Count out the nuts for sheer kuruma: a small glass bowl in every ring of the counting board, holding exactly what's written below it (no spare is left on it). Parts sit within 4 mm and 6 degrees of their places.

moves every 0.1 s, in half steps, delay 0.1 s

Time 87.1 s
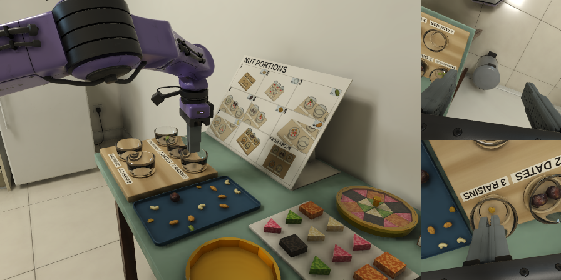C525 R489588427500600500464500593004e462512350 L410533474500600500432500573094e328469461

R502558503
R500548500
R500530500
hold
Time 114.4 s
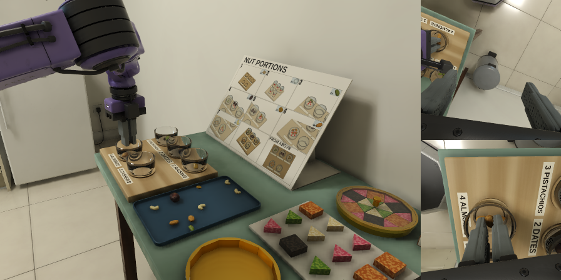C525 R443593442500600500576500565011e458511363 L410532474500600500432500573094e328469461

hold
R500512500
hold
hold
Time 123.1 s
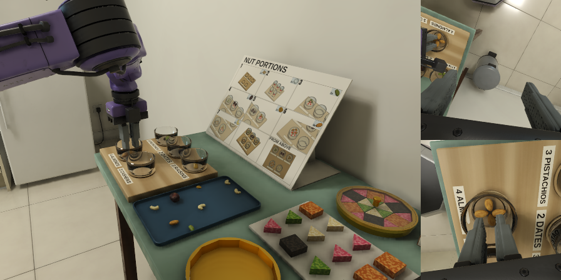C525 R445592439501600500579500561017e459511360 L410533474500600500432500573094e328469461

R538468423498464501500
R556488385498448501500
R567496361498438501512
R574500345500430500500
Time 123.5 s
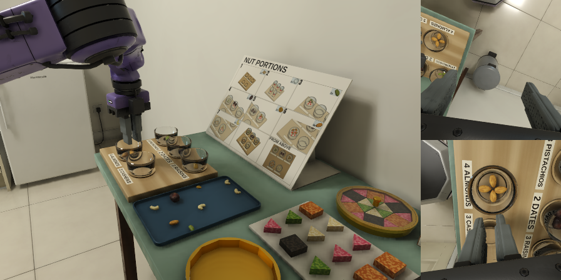C525 R450585429500600500569500572017e461507349 L410533474500600500432500573094e328469461

R576502341500428500500
R573508341497426499500
R572516346497428499500
R560524368497438499500
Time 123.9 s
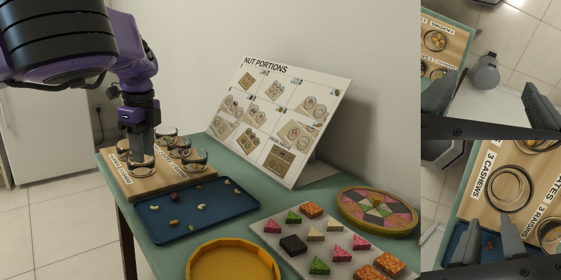C525 R460585408500600501542499591029e461509323 L410533474500600500432500573094e328469461

R547530396497450499500
R529524434497468499500
hold
R507506486
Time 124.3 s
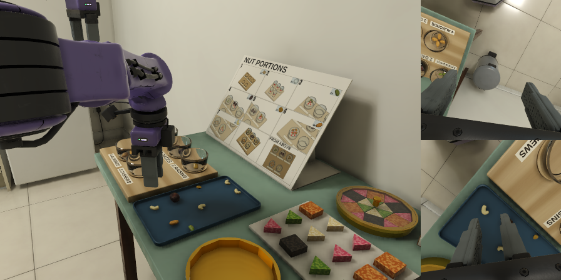C525 R470589387500600501509499600029e457515306 L410532474500600500432500573094e328469461

hold
hold
hold
R501526497500502500493
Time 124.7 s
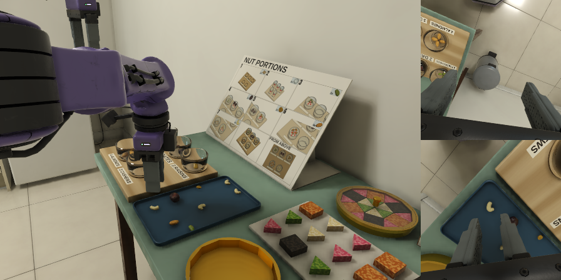C525 R471589385500600500506500600029e456516304 L410533474500600500432500573094e328469461

R501552497
R502576499e510522512
R502582499
R500564500
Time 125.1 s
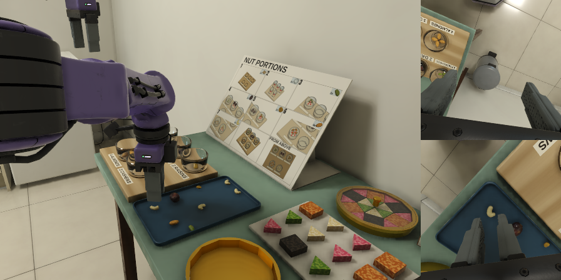C525 R471597385500600500507500600022e457517305 L410533474500600500432500573094e328469461

R500540500
hold
R499506498500500500500
hold
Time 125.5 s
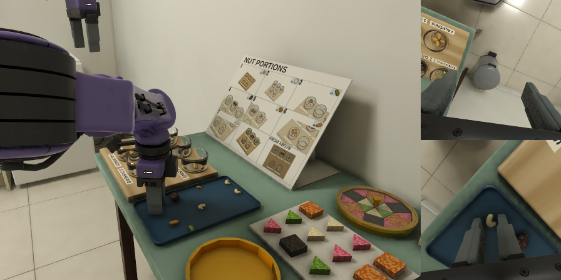C525 R471604385500600500507500600022e458519307 L410532474500600500432500573094e328469461

R500500500
hold
hold
R498500501500500500487
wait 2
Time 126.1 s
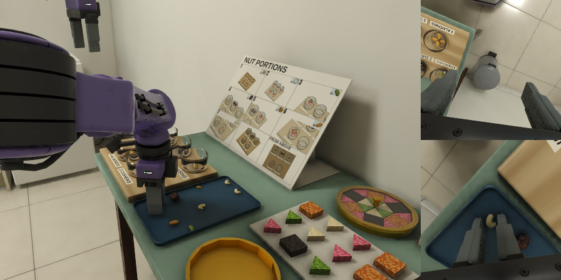C525 R471604385500600500507500600012e458519307 L410533474500600500432500573094e328469461

R500500500
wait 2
R500472500
R498444504
R487416525
R474406555
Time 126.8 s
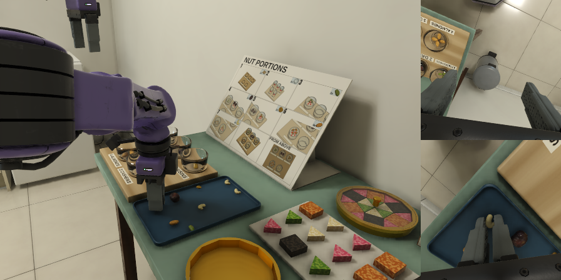C525 R471601385500600500507500600012e458519307 L410533474500600500432500573094e328469461

R456424593
R442452624
R432480642
R430494646
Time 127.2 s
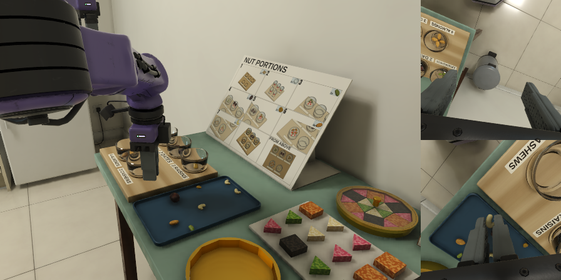C525 R466589397501600500507500600012e460511316 L410532474500600500432500573094e328469461

R438500621
R453504590
R472520552
R487538525
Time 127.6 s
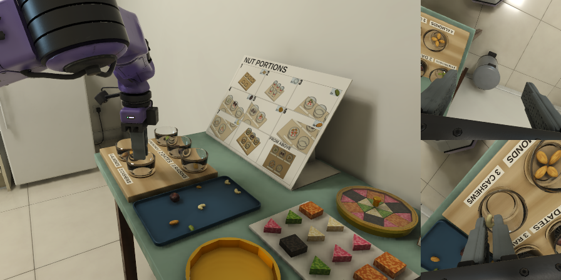C525 R456588416501600499507501600012e462507337 L410533474500600500432500573094e328469461

R495552510
R499554503
R500540500
R500524500
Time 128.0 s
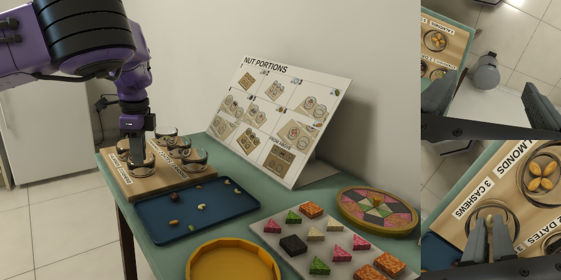C525 R454594420500600500507500600012e462509342 L410532474500600500432500573094e328469461

hold
hold
R500502500
hold
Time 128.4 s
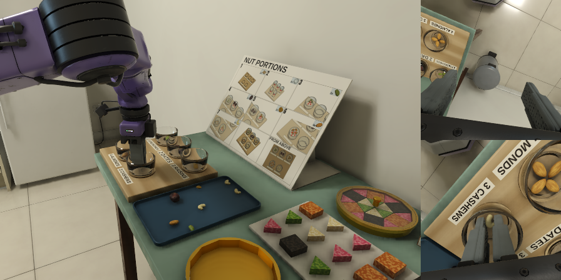C525 R455597420500600500507500600012e463511342 L410532474500600500432500573094e328469461

hold
hold
R500500500500500500506
hold
hold
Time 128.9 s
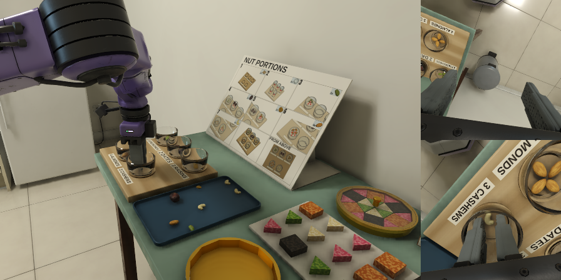C525 R455598420500600500507500600018e463511342 L410533474500600500432500573094e328469461

hold
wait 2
R500474500
R499450498
R504428495500498500500
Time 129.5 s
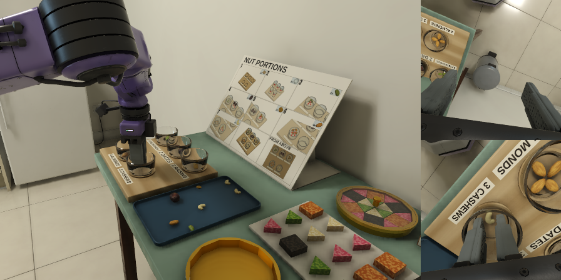C525 R455596420500600500507500600018e463511342 L410533474500600500432500573094e328469461

R515426486500496500500
R546444461500486500500
R581468431500476500500
R613488405500466500500
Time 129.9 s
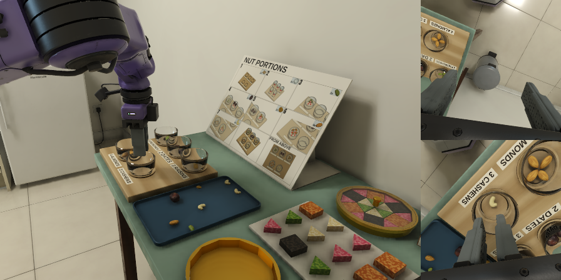C525 R458586416501600500503500600018e462506337 L410533474500600500432500573094e328469461

R631498389500460500514
R640508381498458501500
R638516382497458499500
R622524395497462499500
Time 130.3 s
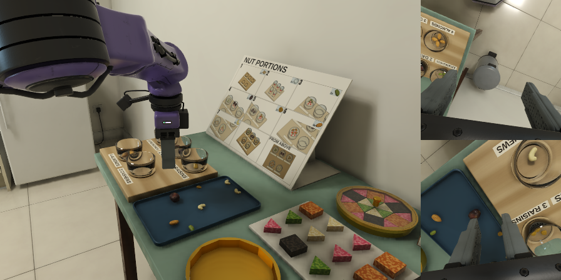C525 R478585400500600501482499598032e461509322 L410532474500600500432500573094e328469461

R599528414499468498500
R565524441
R536514467499488498500
hold
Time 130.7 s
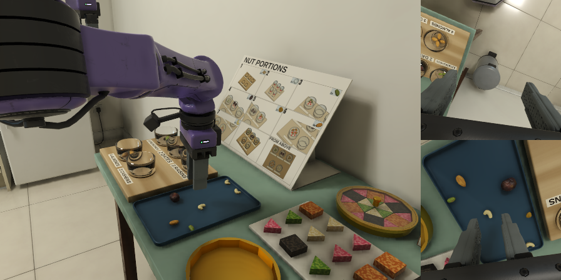C525 R493589387500600501467499594032e459513313 L410533474500600500432500573094e328469461

hold
hold
hold
R501526502500498500492
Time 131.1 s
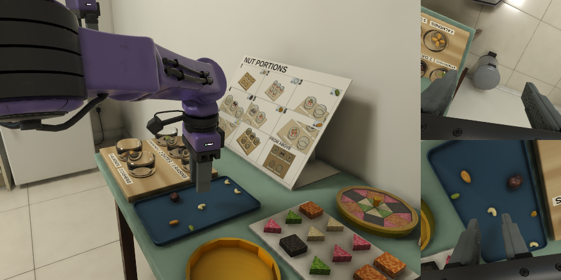C525 R494589386500600500465500594032e459513312 L410533474500600500432500573094e328469461

R499552503500496500500
R499576503
R499582503
R500566500
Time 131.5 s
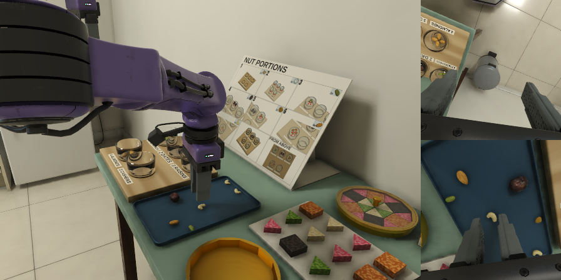C525 R494597386500600500464500593024e460515314 L410532474500600500432500573094e328469461

R500540500
R500518500
hold
hold
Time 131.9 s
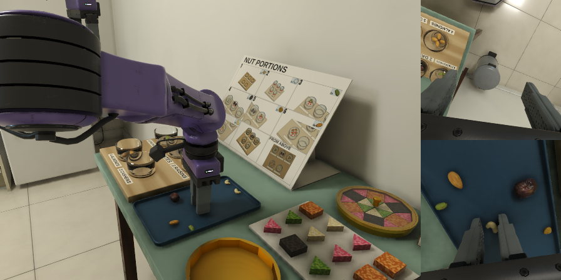C525 R494604386500600500464500593024e461517316 L410532474500600500432500573094e328469461

hold
R500500500500500500486
hold
hold
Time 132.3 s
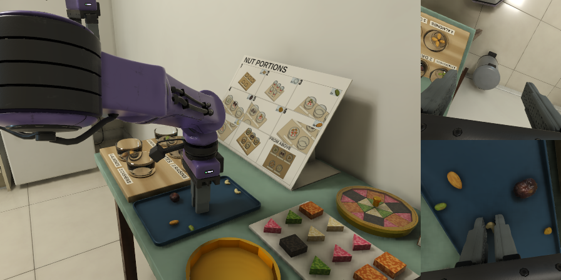C525 R494604386500600500464500593015e461517316 L410533474500600500432500573094e328469461

hold
R500500500500500500495
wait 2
R500470500500500500508e497498492
R495438503500498500500
R476404522500490500500
R448394545500480500500
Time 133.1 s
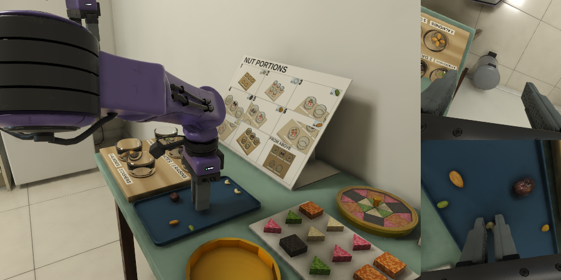C525 R494601387500600501463499593015e461517315 L411533474500600500432500573094e328469461

R415414579498466501500
R388446603498456501500
R374476618498448501500
R367490622500446500500
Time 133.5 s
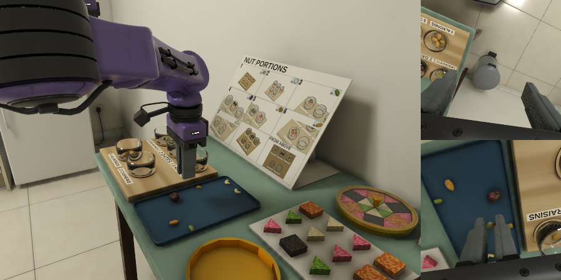C525 R484587396500600500450500587015e460510319 L410532474500600500432500573094e328469461

R369498618500448500500
R380500609501452502500
R409502580501466502500
R444504550501478502500
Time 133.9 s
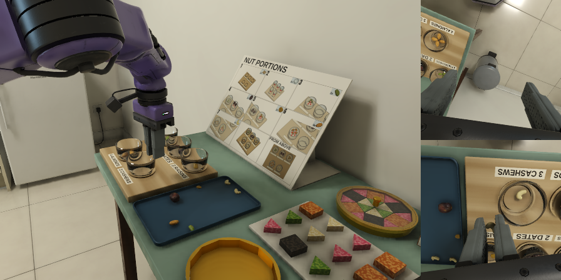C525 R464585415501600499428501569015e461505335 L410532474500600500432500573094e328469461

R473522525
R489540509
R497558502
R500564500
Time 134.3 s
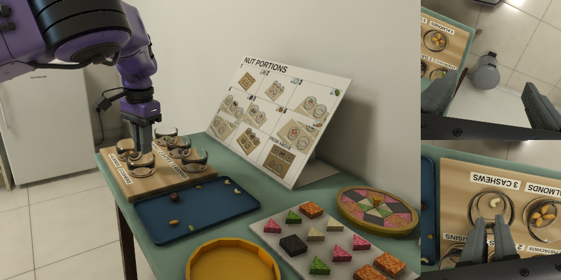C525 R457588421500600500422500562015e461506342 L410532474500600500432500573094e328469461

R500550500
R500532500
hold
hold
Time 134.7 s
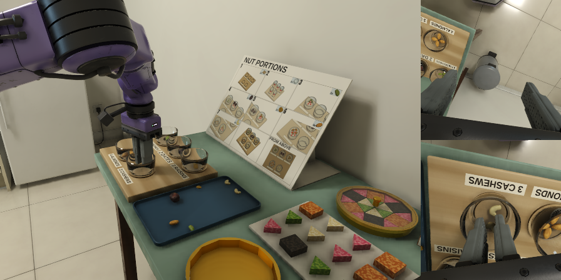C525 R457596421500600500422500562015e462509344 L410533474500600500432500573094e328469461

hold
hold
R500500500500500500510
R500500500500500500506
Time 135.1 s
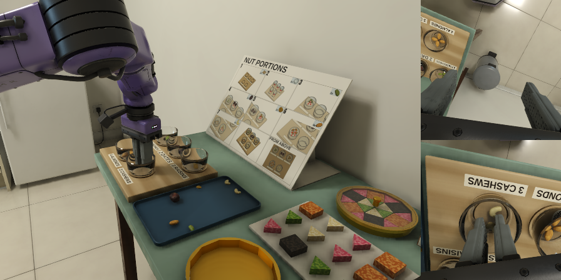C525 R457597421500600500422500562016e462509344 L410533474500600500432500573094e328469461

hold
hold
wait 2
R500476500
R500452500
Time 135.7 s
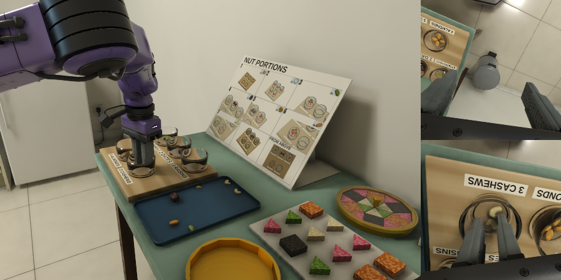C525 R457597421500600500422500562021e462509344 L410533474500600500432500573094e328469461

R503432498
R513430494500504500500
R547448484500512500500
R585470473500522500500
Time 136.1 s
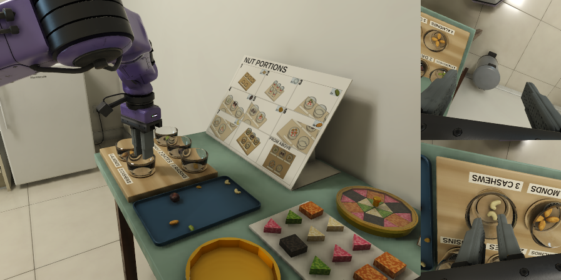C525 R458589421500600500422500562021e461506342 L410533474500600500432500573094e328469461

R624488460500532500500
R650496453500540500514
R665500446500542500500
R671500444500544500500
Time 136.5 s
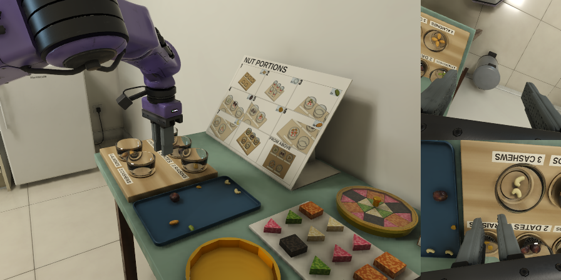C525 R474585416500600500432500573021e462506336 L410533474500600500432500573094e328469461

R670508442499544498500
R667514444499544498500
R643524452499538498500
R614528462501530497500
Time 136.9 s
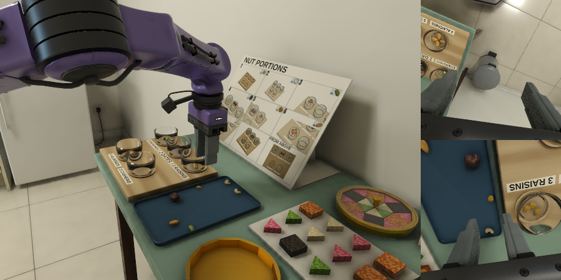C525 R500586407499600500451500587035e463510335 L410532474500600500432500573094e328469461

R570522476
hold
R514504496
hold
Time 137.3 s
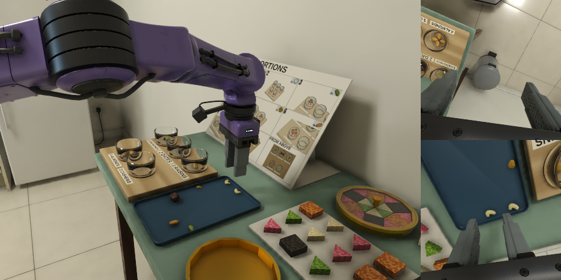C525 R514589402500600500463500593035e464514338 L411533474500600500432500573094e328469461

hold
hold
R500526500500504500493
R498552501500506500500
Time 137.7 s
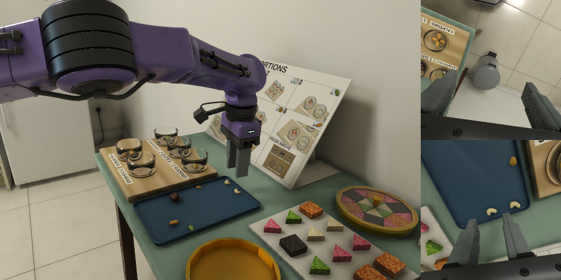C525 R515590402500600500463500593034e464514338 L410533474500600500432500573094e328469461

R498576501
R498582501
R500566500500502500500
R500540500
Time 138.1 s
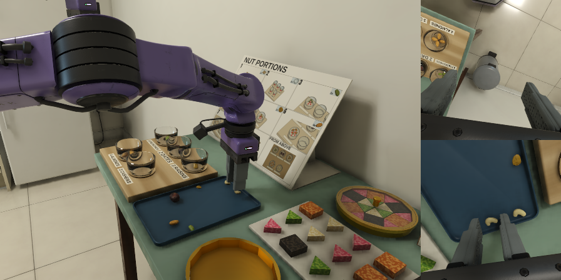C525 R515600403500600500465500594028e465518340 L410533474500600500432500573094e328469461

R500518500
hold
hold
hold
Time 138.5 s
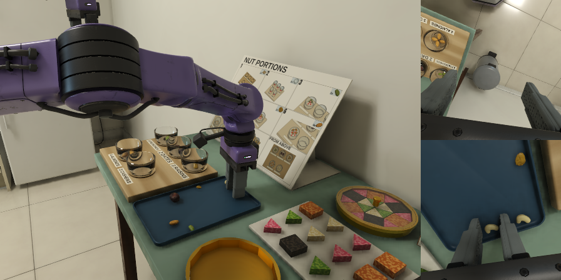C525 R515604403500600500466500594028e465521341 L410532474500600500432500573094e328469461

R500500500500500500488
hold
hold
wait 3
R500472500
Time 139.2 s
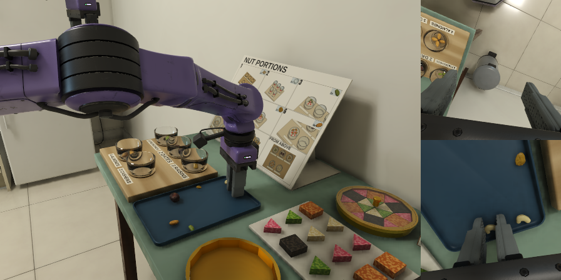C525 R515604403500600500466500594018e465521341 L410533474500600500432500573094e328469461

R494442502500504500500
R468410509500520500500
R434398516500538500500
R394414528500562500500
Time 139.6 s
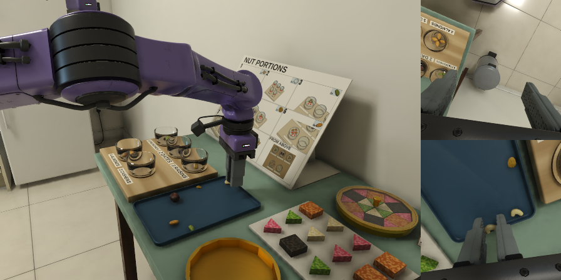C525 R514597403500600500468500595018e465517339 L411533474500600500432500573094e328469461

R364442536500582500500
R344470542499594503500
R333486544499600503500
R331496545499602503500
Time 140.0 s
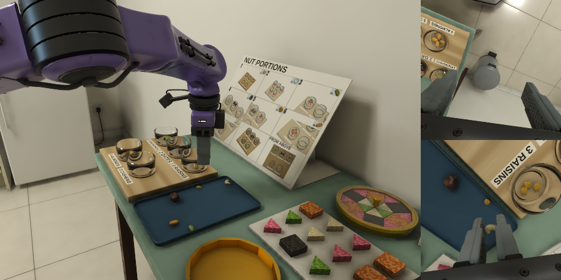C525 R493586409501600500512500599018e463509334 L410532474500600500432500573094e328469461

R331498545501602502500e499492513
R341500541501594502500
R361500535501584502500
R399502525501560502500
